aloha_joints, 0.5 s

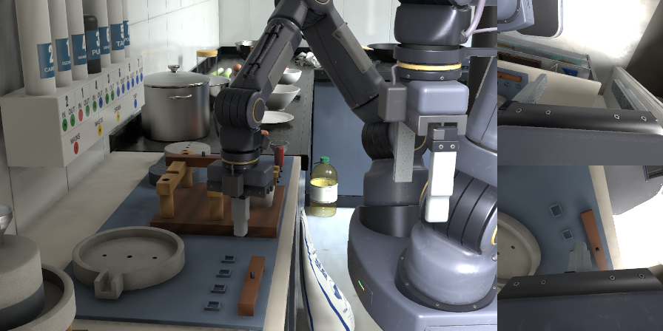R joints -19 38 20 104 -33 57 -7, 392 0 106, 0 1 -100, -91 41 0, 0. L joints 46 -20 6 95 -13 92 -41, 215 439 336, 0 0 -100, 0 100 0, 110. Torso joints 511. Base. Camera 423 1070 565, -4 -95 -30, -100 4 0
[0.797, -0.348, 0.112, 1.655, -0.230, 1.607, -0.721, 1.00, -0.337, 0.659, 0.342, 1.814, -0.581, 0.999, -0.124, 0.00, 0.511, 0.000, 0.000, 0.000]

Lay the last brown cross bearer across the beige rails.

[0.797, -0.349, 0.113, 1.655, -0.230, 1.607, -0.721, 1.00, -0.413, 0.787, 0.360, 1.787, -0.646, 0.955, -0.167, 0.36, 0.511, 0.000, 0.000, 0.000]
